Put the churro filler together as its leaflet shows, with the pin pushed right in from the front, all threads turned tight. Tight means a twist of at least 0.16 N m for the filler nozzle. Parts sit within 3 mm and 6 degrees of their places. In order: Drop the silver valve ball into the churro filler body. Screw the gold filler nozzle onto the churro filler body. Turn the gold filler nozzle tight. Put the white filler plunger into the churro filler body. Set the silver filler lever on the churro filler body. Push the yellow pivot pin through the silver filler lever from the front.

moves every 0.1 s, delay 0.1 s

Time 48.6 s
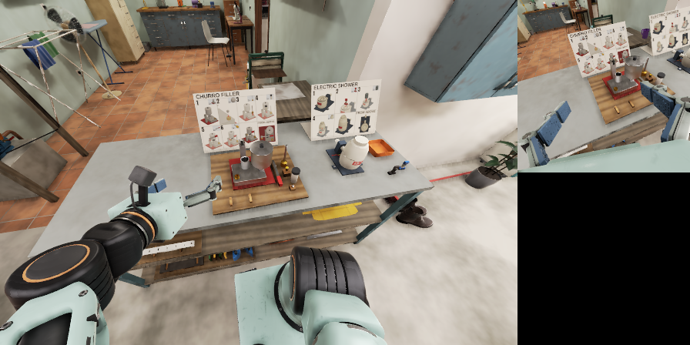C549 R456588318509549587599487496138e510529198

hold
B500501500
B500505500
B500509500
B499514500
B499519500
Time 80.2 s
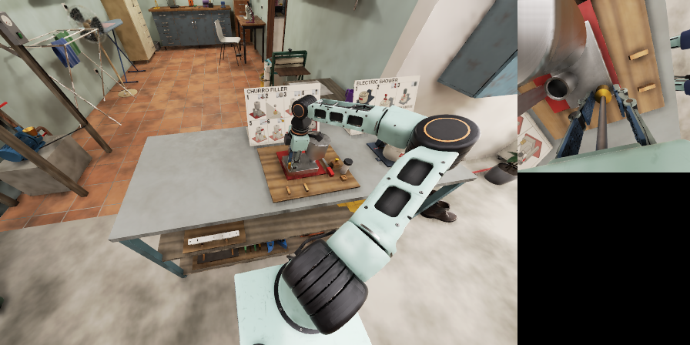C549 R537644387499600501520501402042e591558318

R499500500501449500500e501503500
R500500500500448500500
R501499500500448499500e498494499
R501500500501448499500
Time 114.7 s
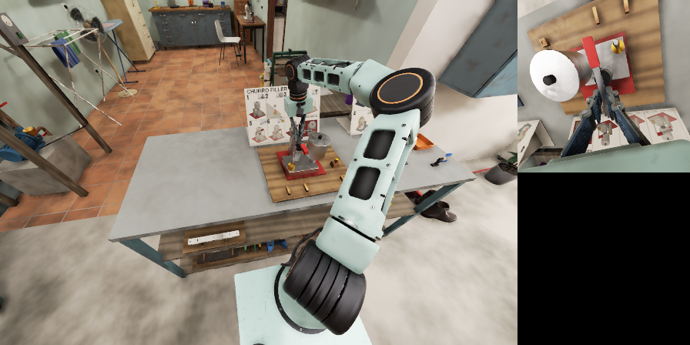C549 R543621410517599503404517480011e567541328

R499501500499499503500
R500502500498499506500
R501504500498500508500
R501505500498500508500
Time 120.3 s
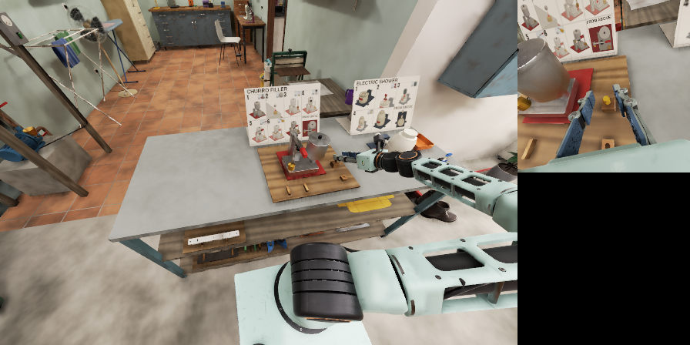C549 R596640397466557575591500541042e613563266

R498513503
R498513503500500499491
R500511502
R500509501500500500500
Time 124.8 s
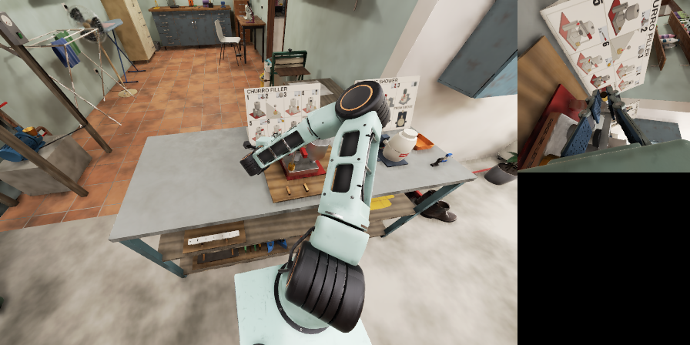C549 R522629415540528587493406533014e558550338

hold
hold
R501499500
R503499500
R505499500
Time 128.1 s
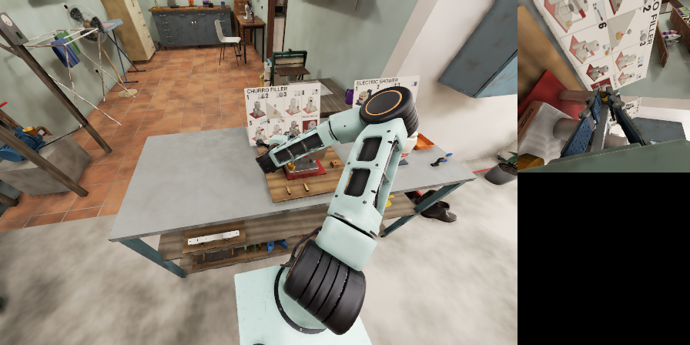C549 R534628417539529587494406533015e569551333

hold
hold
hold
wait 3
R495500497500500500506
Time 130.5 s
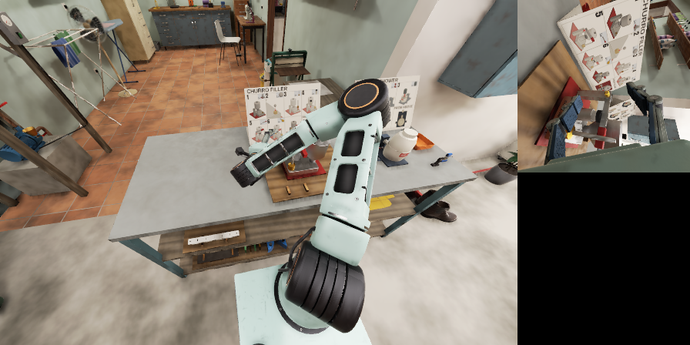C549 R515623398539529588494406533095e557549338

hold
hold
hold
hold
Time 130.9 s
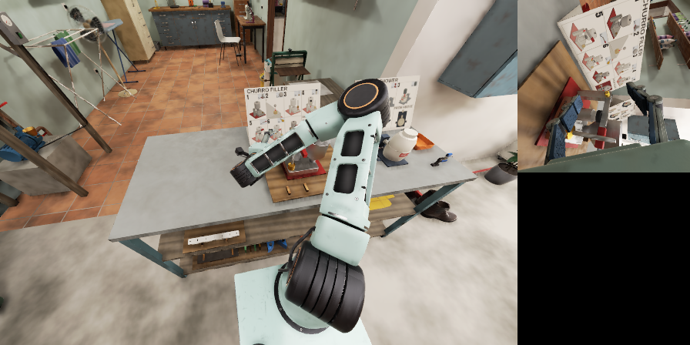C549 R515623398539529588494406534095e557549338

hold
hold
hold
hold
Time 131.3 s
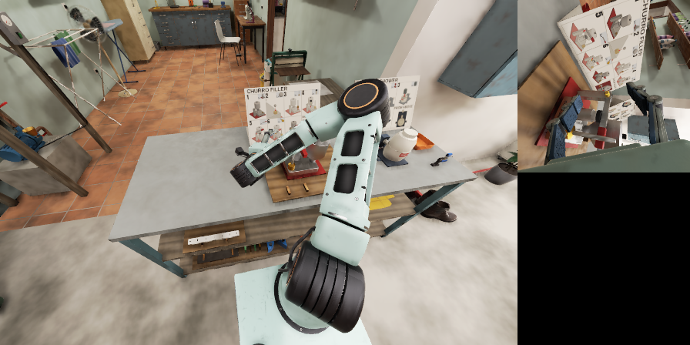C549 R515623398539529588494406534095e557549338

done
